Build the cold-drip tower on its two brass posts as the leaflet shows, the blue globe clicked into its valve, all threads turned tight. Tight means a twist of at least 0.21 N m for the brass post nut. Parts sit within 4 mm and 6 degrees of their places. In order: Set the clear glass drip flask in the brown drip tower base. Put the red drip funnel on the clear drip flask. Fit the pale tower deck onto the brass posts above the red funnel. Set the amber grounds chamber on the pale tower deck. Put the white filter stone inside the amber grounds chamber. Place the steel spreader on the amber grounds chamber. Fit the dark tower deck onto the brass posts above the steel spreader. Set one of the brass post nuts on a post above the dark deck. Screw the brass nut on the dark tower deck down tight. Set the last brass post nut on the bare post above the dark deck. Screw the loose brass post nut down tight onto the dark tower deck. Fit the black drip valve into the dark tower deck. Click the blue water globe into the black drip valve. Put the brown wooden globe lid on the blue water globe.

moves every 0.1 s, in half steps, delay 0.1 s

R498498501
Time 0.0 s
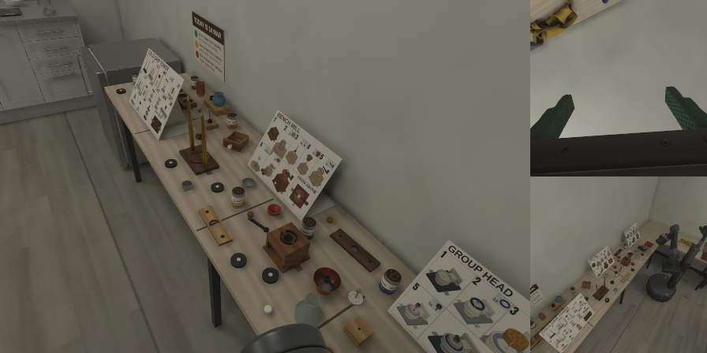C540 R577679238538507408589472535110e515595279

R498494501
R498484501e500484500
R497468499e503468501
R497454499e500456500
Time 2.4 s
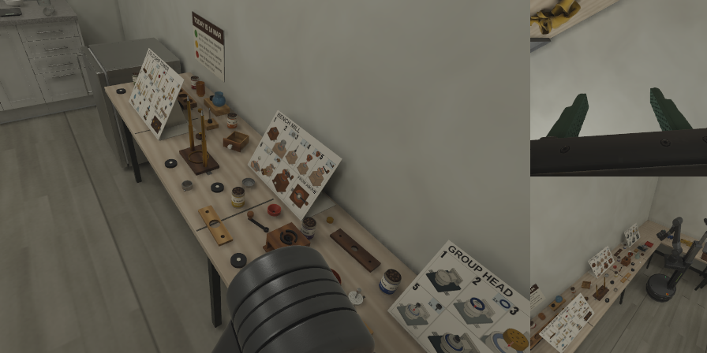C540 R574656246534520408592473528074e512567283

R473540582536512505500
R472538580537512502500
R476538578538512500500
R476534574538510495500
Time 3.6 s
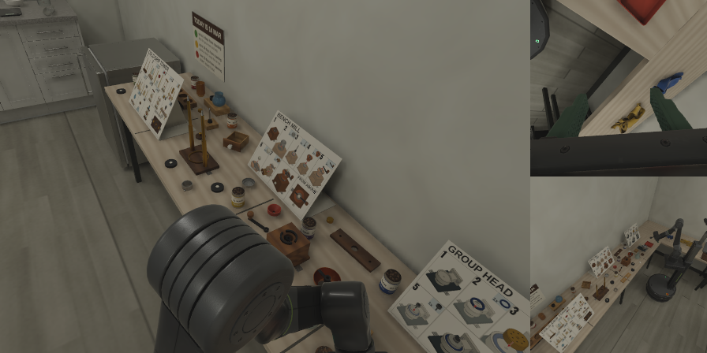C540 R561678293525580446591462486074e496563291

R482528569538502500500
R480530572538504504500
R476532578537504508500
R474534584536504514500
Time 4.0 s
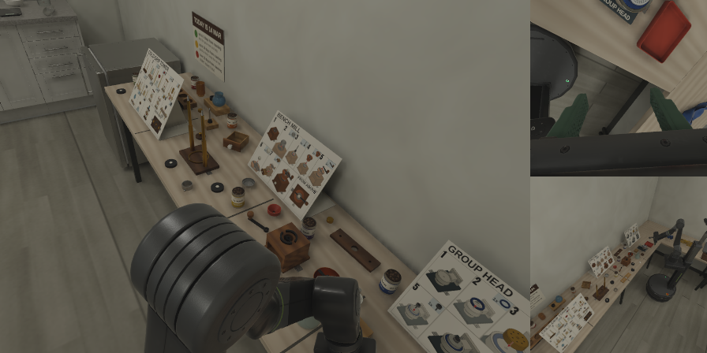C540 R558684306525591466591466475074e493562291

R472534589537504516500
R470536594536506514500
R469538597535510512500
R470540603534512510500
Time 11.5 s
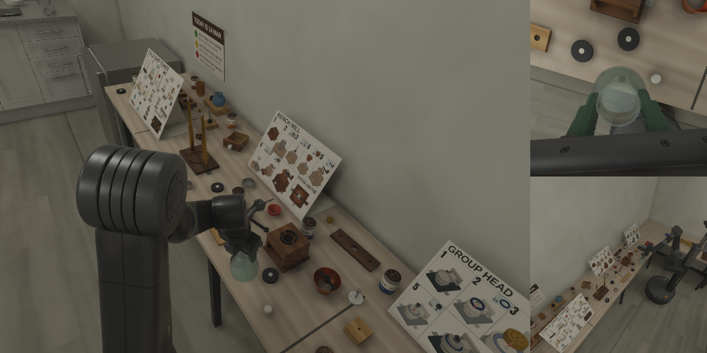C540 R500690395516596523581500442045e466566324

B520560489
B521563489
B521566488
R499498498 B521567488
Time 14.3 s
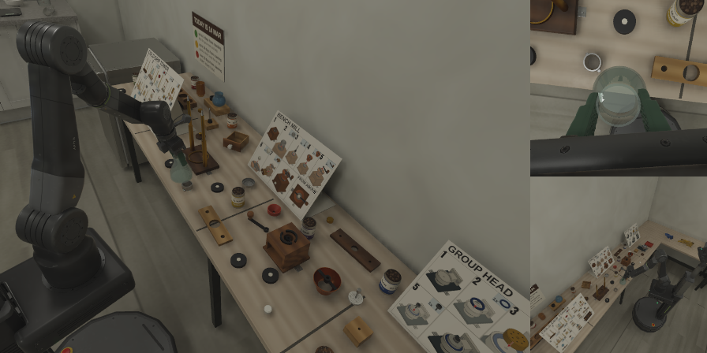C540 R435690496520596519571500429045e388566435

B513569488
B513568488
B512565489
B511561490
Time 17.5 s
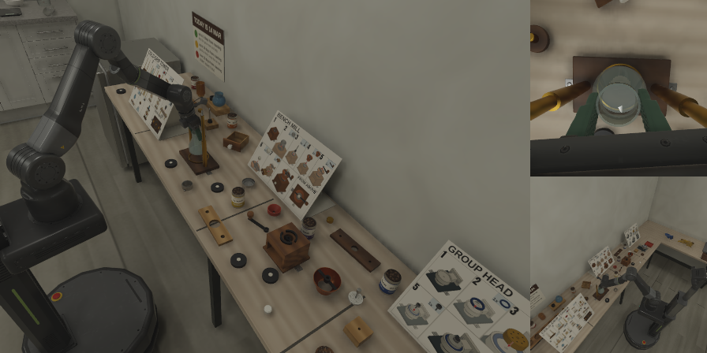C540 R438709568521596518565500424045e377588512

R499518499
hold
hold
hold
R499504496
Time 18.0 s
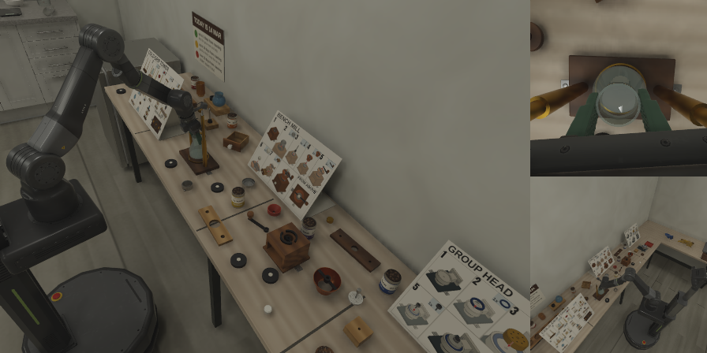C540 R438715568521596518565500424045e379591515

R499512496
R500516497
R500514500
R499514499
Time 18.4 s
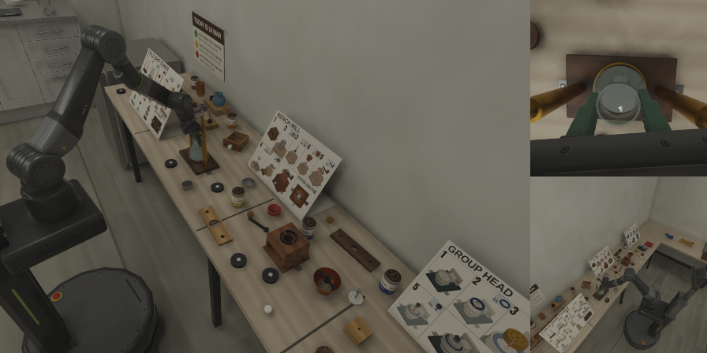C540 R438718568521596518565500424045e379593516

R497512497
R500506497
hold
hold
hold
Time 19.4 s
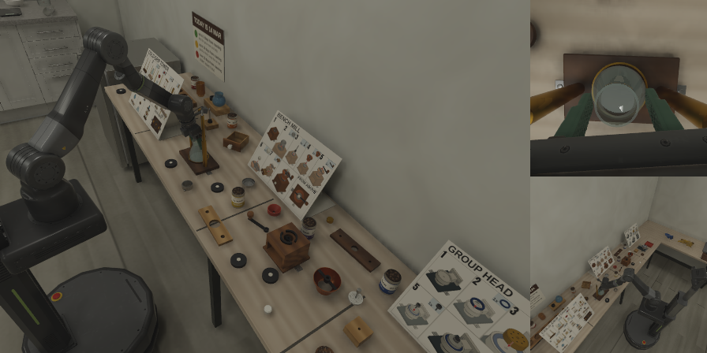C540 R438720568521596518565500424062e380594517

hold
R497490497
R495476494
R485464486
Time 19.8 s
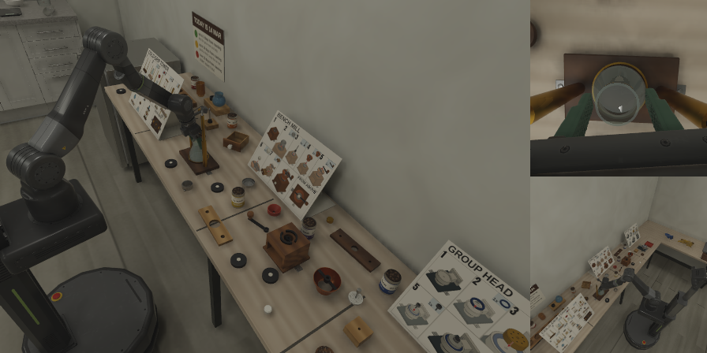C540 R438719568521596518565500424062e380594516

R474460477
R458464462
R441472448
R434480441
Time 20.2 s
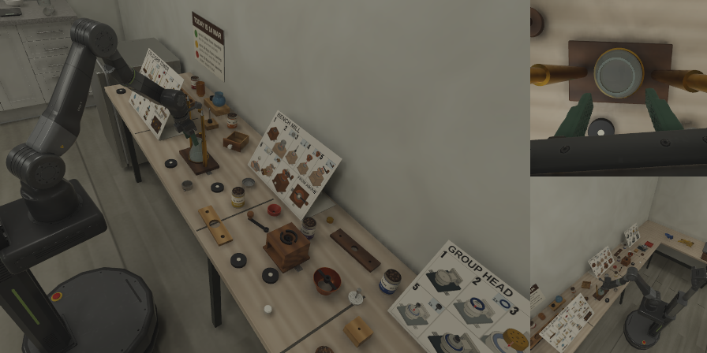C540 R431712562521596518565500424062e375587511

R437486444
R449490454
R464492468
R477494480
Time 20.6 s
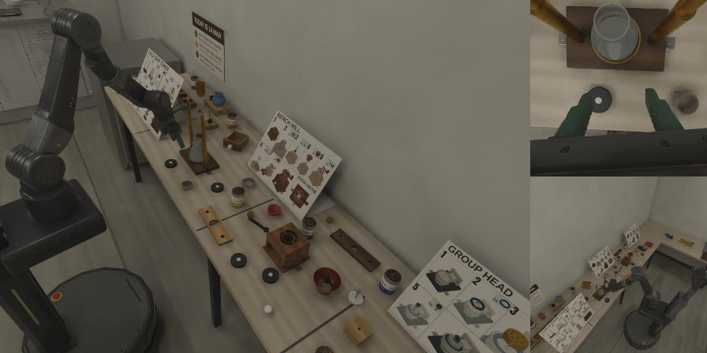C540 R419709551521596518565500424062e368578504

hold
hold
hold
hold
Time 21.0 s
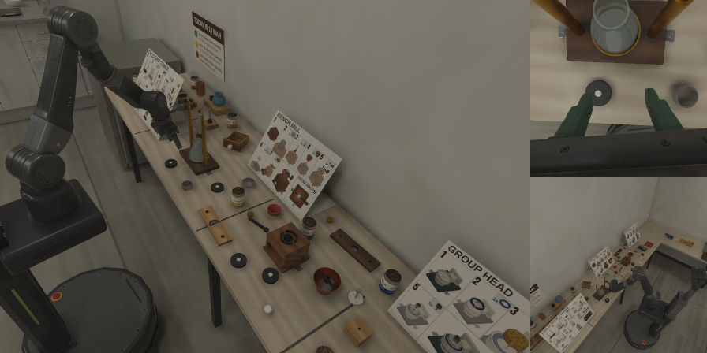C540 R417708550521596518565500424062e366577503

R512498489500502500522
R530498479501504499500
R552498468503508497500
R568498456503510497500
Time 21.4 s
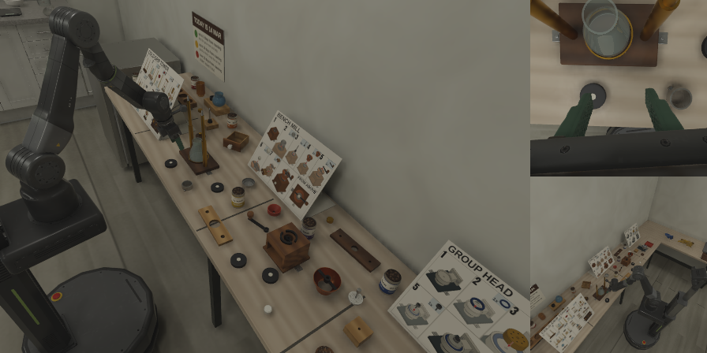C540 R422708547522596518563500423064e368577502

R582496448502512496500
R591496443502514496500
R594498440502514496500
R596498439502514496500
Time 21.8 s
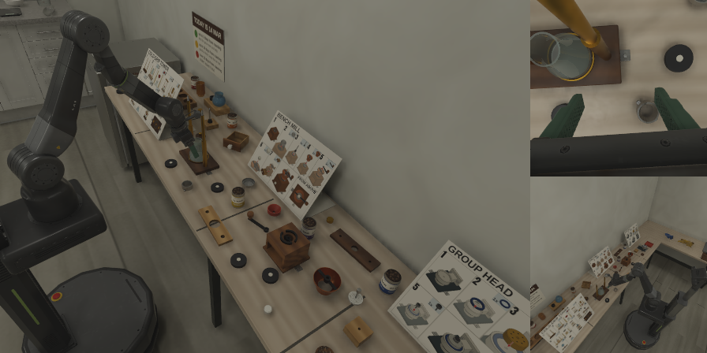C540 R440708536526595517556500417084e376578498

R594498440503514495500
R594498440503514495500
R594498440502514496500
R593498442502514496500
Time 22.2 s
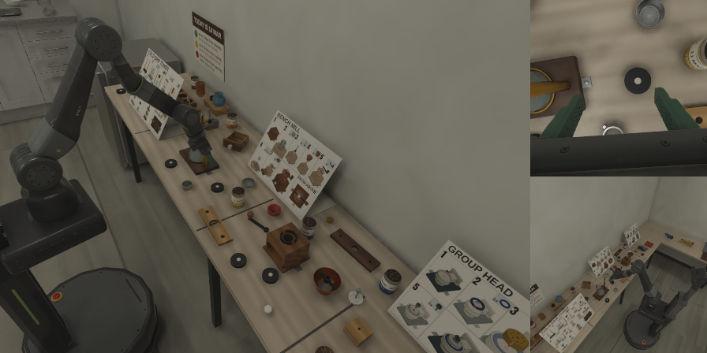C540 R460708524530594517547500412084e387581492

R593498442500514494500
R594496440502514493500
R594494440503514495500
R591490440502514496500
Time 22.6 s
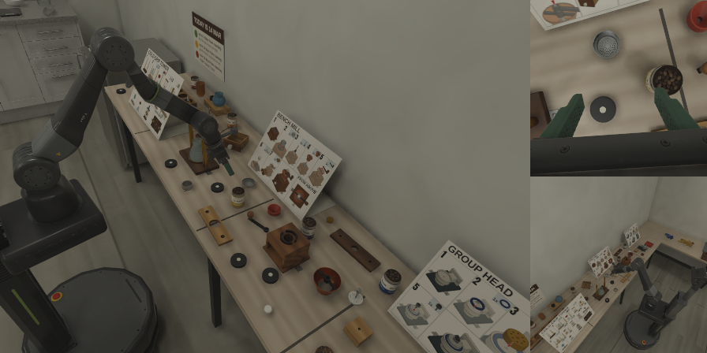C540 R481708511535593515538500408084e398585487

R591490440500514494500
R593492442500514494500
R591502443500514494500
R590512444500514494500
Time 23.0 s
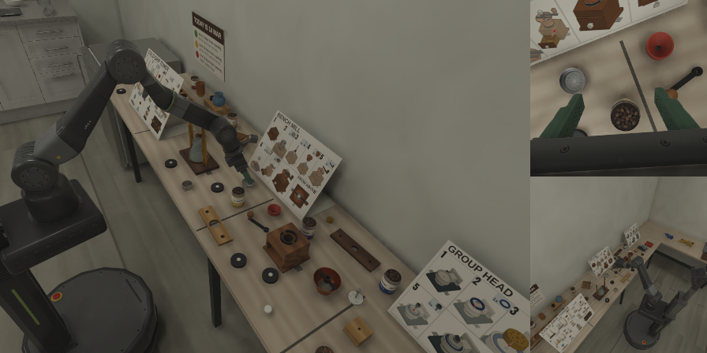C540 R501707499539591512528500404084e408591481

R584532447502512496500
R577550451502510496500
R562560461
R546558470500504497500
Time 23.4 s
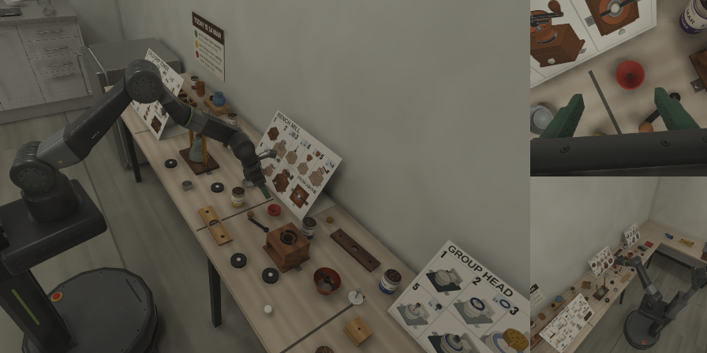C540 R517713489542590509521500402084e420603476

R531544481
R519528488
R507512493
R500504497
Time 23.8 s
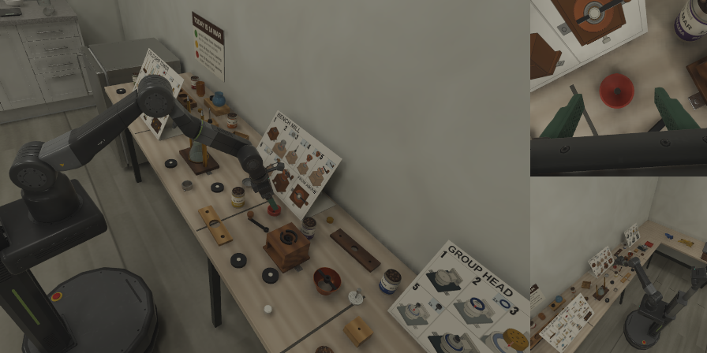C540 R525724484543590509519500402084e427613475

hold
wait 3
R496496501
hold
R497496503
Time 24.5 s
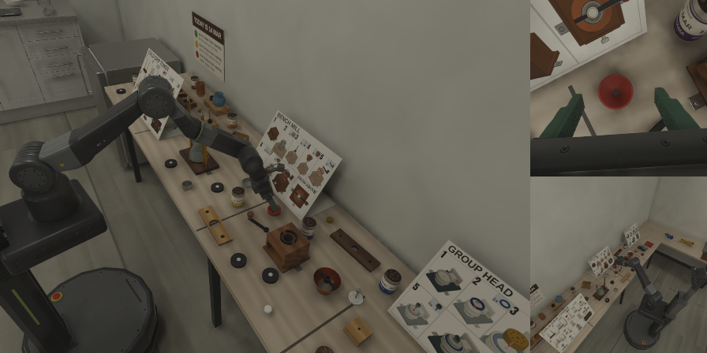C540 R525724484543590509519500402084e427614475

hold
hold
R501508501
R505522506
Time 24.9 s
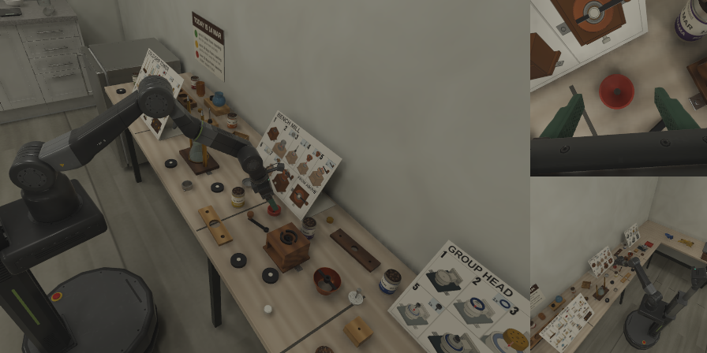C540 R525724484543590509519500402084e427614475

R508538509499500499500
R509548510
R508548506
R504544502
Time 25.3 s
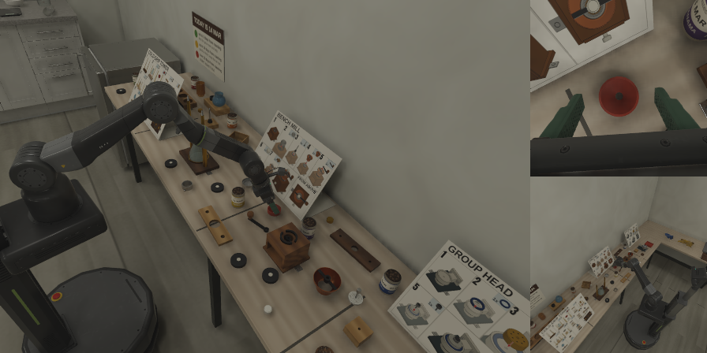C540 R527732486543590508519500402084e430621477

R500536500
R499524501
R499512501
hold
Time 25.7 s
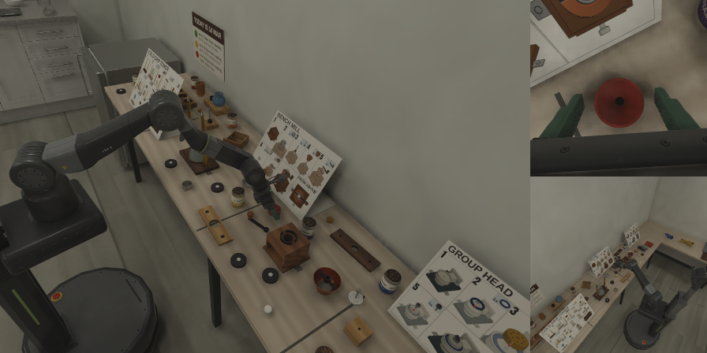C540 R528740486543590508519500402084e433627477

R497498500
hold
R497498500500502500496
hold
R497498500500500500500
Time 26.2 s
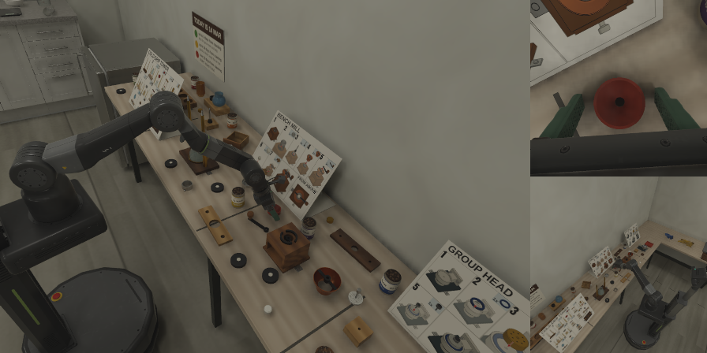C540 R528741486543590508519500402084e433627478

hold
R497496500500500500496
hold
R497498500500500500496
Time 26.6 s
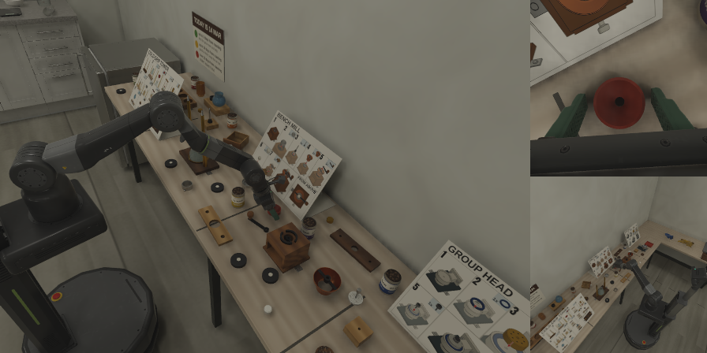C540 R528741486543590508519500402076e433627478

hold
R497498500500500500496
hold
R499496501500500500496
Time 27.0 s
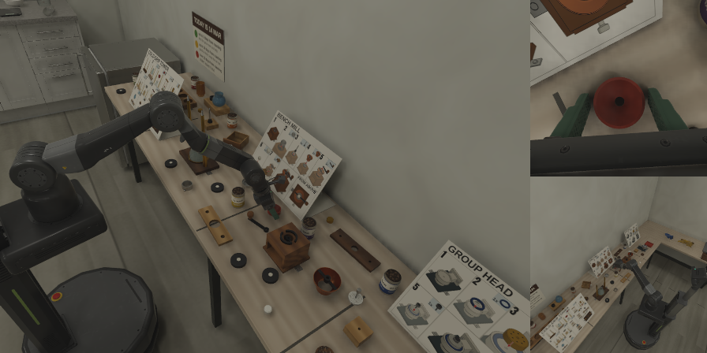C540 R528741486543590508519500402068e433627478

hold
R497498500501500499496
hold
R499498499499500499496
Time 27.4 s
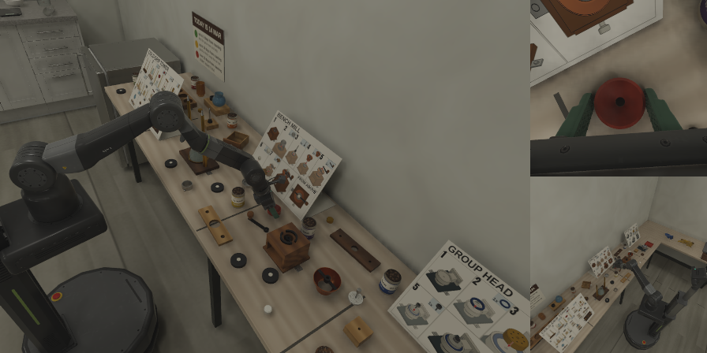C540 R528741486543590508519500402060e433627478

hold
R499498501500500500496
hold
hold
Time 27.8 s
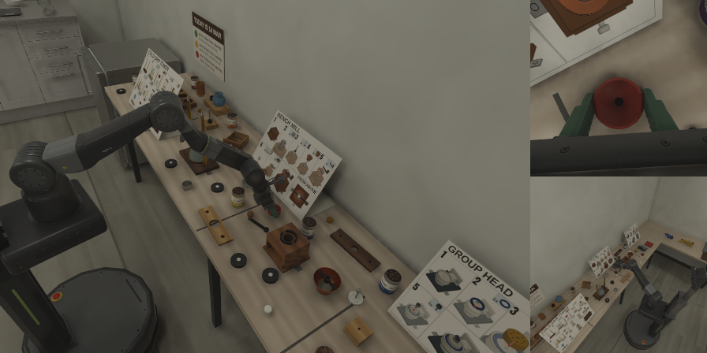C540 R528741486543590508519500402055e433627478

hold
R497496500500500500496
hold
R497494500
R497482500
R496464501
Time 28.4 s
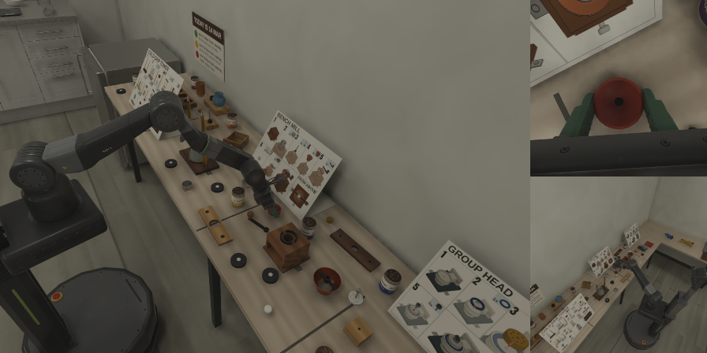C540 R528740486543590508519500402055e433627478

R493440504
R487420506500498500500
R477404513500494500500
R463400519500492500500
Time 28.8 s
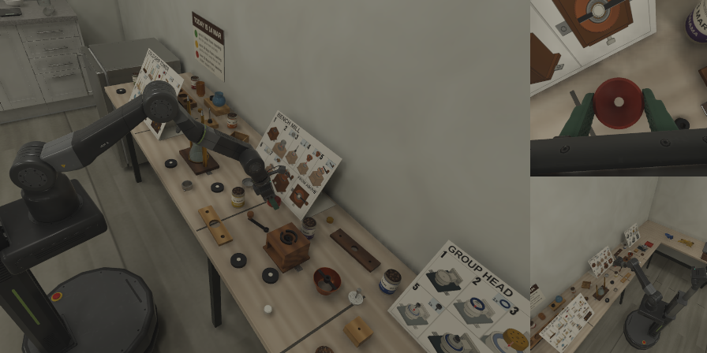C540 R527727487543590509520500402055e429619477

R452404527500492500500
R441414533500490500500
R430430541500490500500
R418448549500488500500
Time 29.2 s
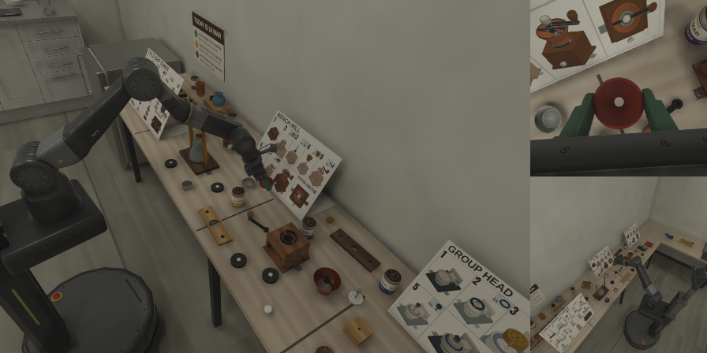C540 R516708493543590512526500404055e419602477

R409472554499488501500
R405492555499488501500
R405504555500488500500
R403508557500488500500
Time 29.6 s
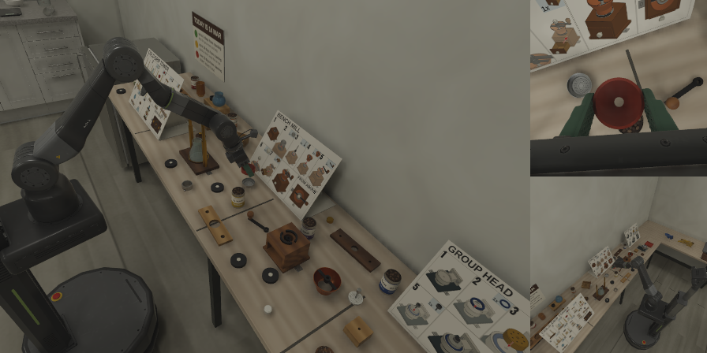C540 R497703505542590514535499406055e406590481

R403510557500488500500
R403510557501488501500
R405506555501488501500
R405500555500488500500
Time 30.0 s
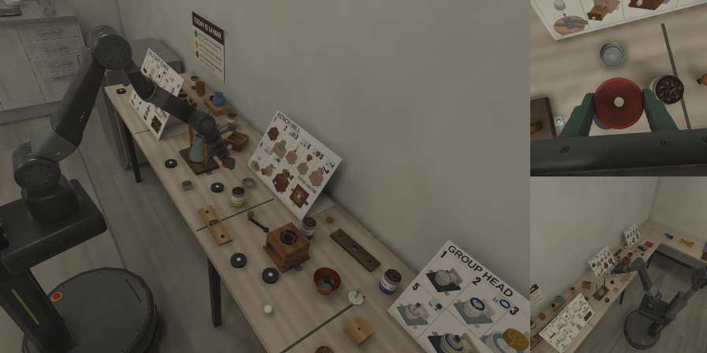C540 R477705517540590518543500410055e396584487

R403496557500488500500
R403494557500488500500
R403494557501488501500
R403494557501488501500
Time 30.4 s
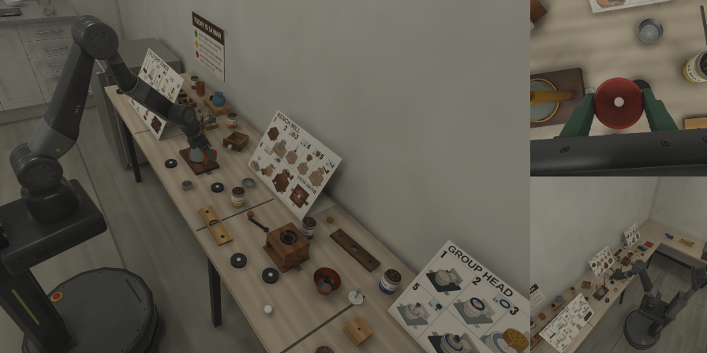C540 R457705529538590521550499414055e385579491

R405492555500488500500
R405490555500486500500
R405492555501486501500
R409494557503488500500
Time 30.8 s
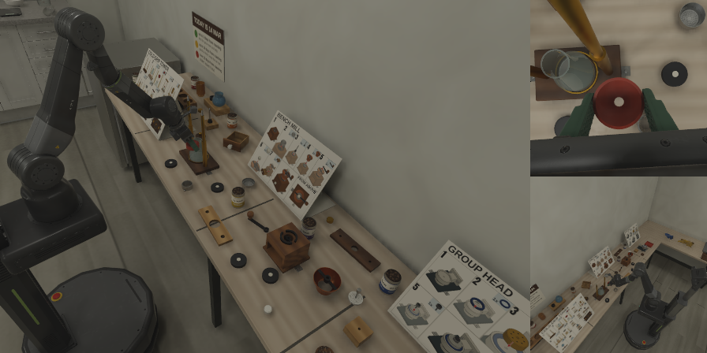C540 R437703541536590525558499419055e374576495

R431500564501490499500
R459508568500490500500
R503514567
R539514559
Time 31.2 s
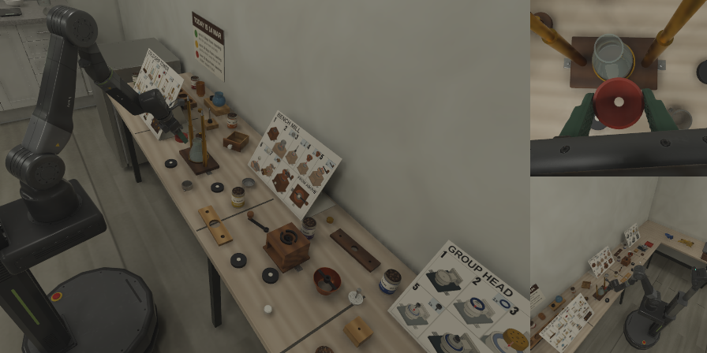C540 R424704555534590528564499423055e367576500

R556512552
R557512543
R545508532
R530504524
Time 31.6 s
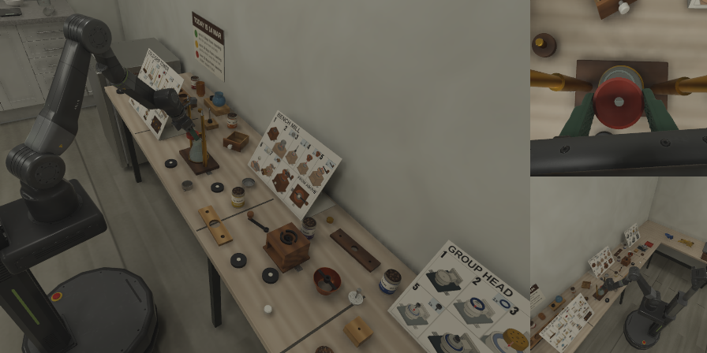C540 R436707566534590528564499423055e372583508

R515500511
hold
hold
hold
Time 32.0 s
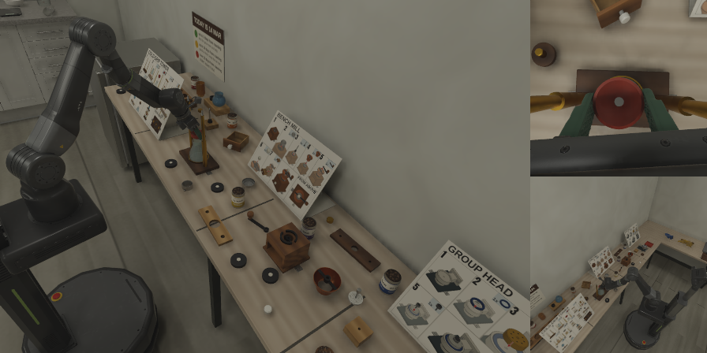C540 R439707569534590528564499423055e375586510

hold
hold
R500500497
R502500496
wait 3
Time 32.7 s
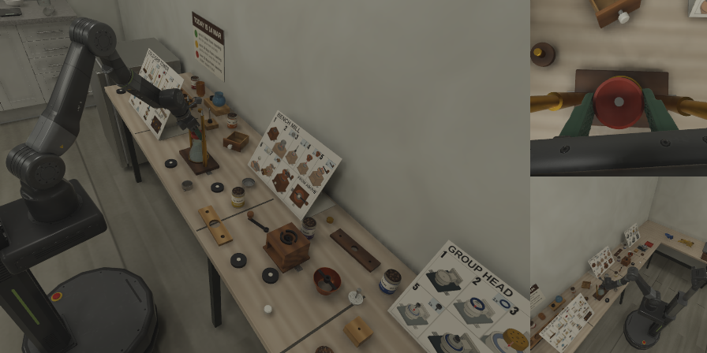C540 R439708568534590528564499423055e375586510

R497508497
R497516497
R497520497
R497518497501500499500
R499516499
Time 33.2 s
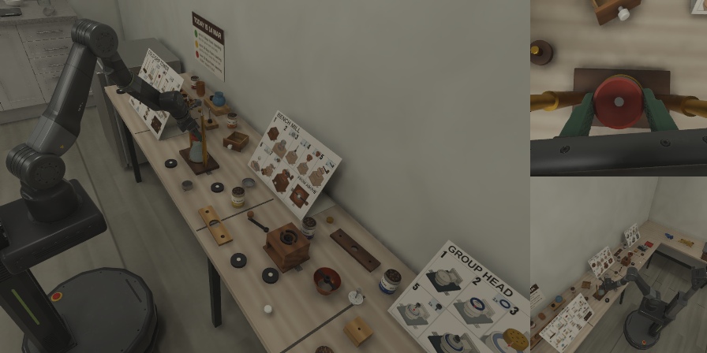C540 R439711568534590528564499423055e376587512

R499514499
R500508497
R500502497
hold
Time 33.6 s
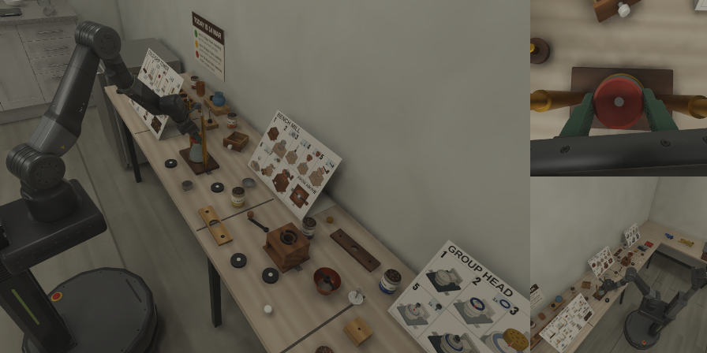C540 R439714568535589528564499423055e377589513

hold
R499500499500500500517
hold
hold
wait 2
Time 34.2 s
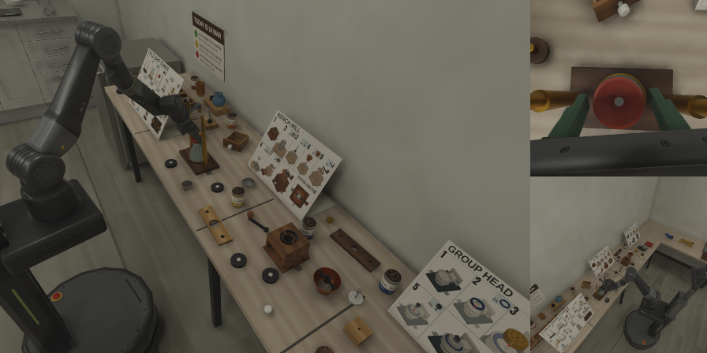C540 R439714568535590528564499423072e377589513

hold
R497490497
R493480493
R484470485
R472466474
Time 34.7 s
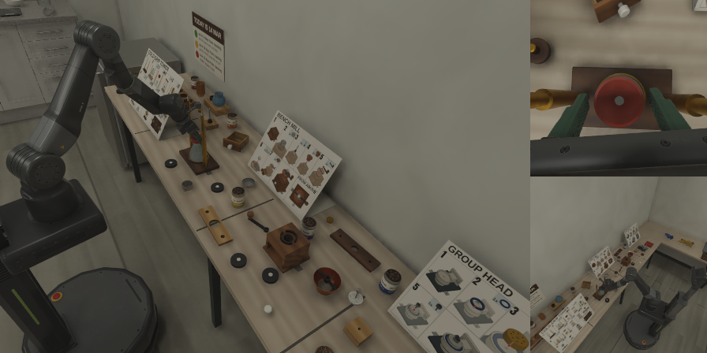C540 R438712568535589528564499423072e376588512

R456468462
R441476448
R435484445
R439488450
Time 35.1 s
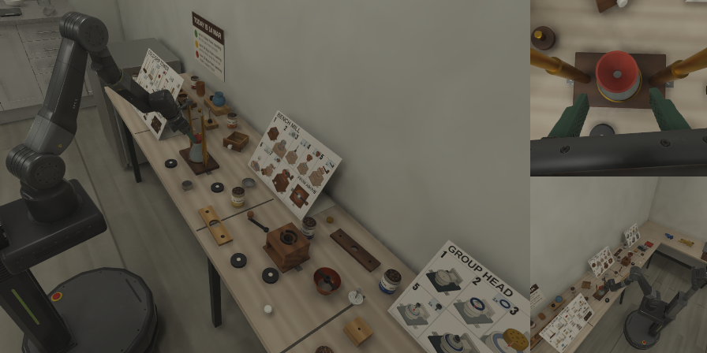C540 R429706560535589528564499423072e370580505

R451492460
R465494470
R480496480
hold
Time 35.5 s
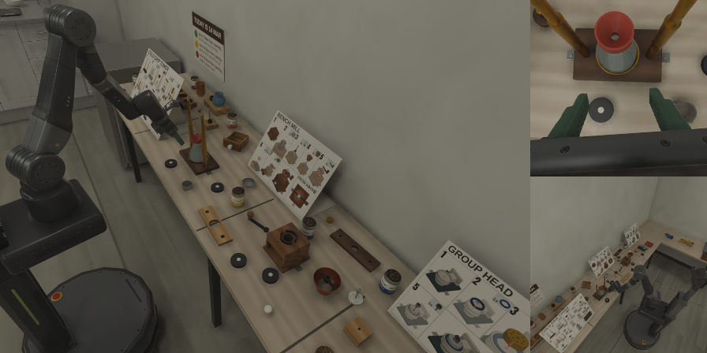C540 R419704552535589528564499423072e366575499

R497500497
hold
hold
R508500485500508503514
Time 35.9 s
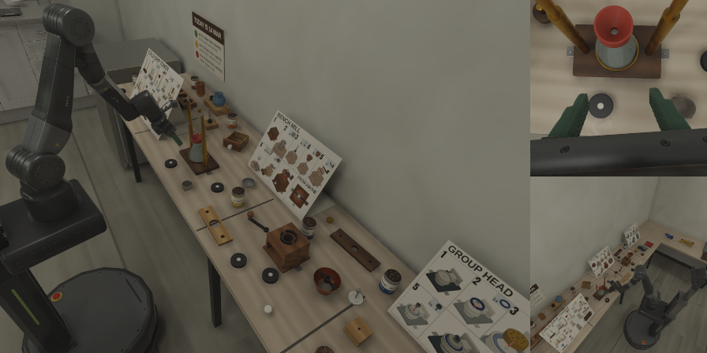C540 R418704551535589528564499423072e366574498

R517500468498518504500
R529500448495530507500
R537500433495540510500
R546500419495550512500
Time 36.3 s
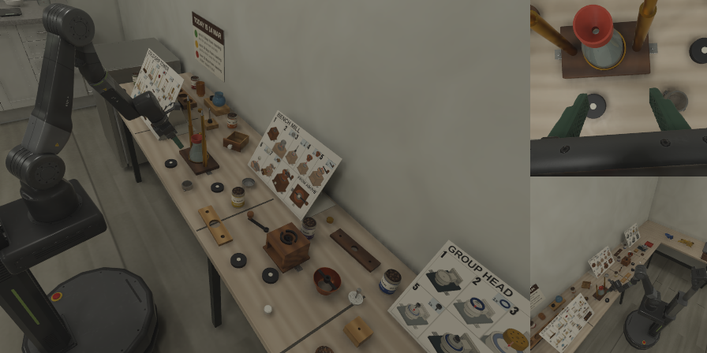C540 R421704547535590524557500418072e367574497

R551500409494556514500
R552500405496560514500
R552498405498560513500
R554496407505560509500
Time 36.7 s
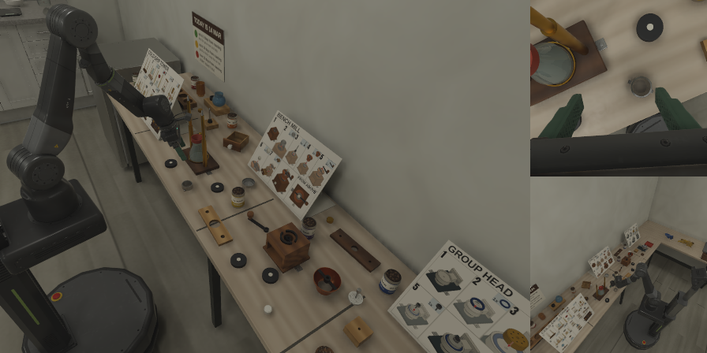C540 R432705527531595507518501402086e371574493

R555498408510560505500
R555496408514558501500
R554496410514558501500
R552500411511558506500
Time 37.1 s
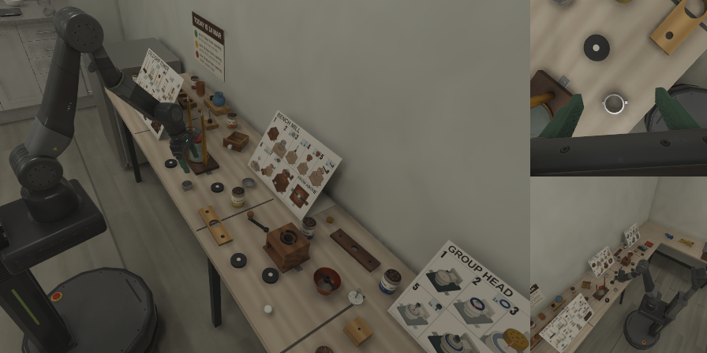C540 R444704508527596500474508404086e379573485

R551506412509558516500
R548520415509556522500
R543534419508552525500
R537552427507544523500
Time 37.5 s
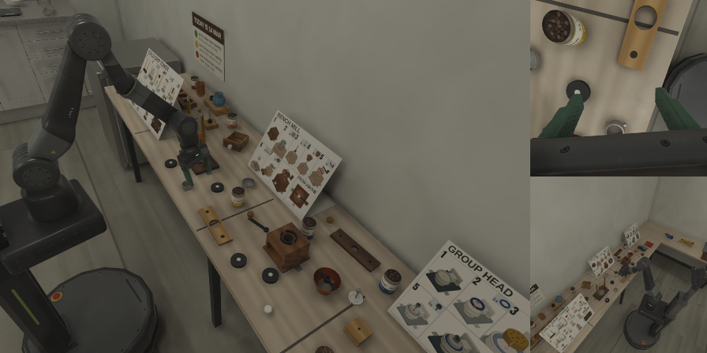C540 R454705491519598498440510421086e389576478

R534562435503536519500
R529564448502524511500
R522556459502514506500
R514542471501508504500
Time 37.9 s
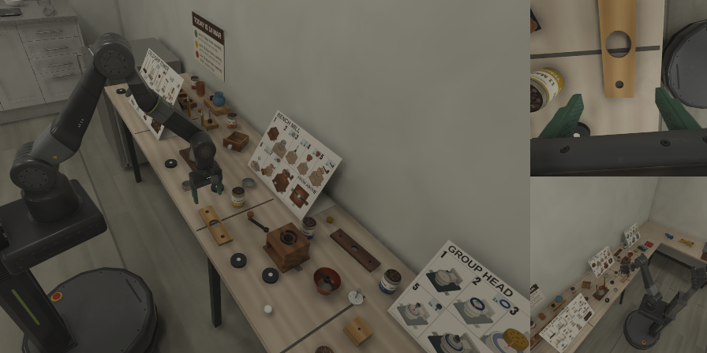C540 R463719475502600499417502445086e405586473

R508526482500504503500
R503512492500502500500
hold
hold
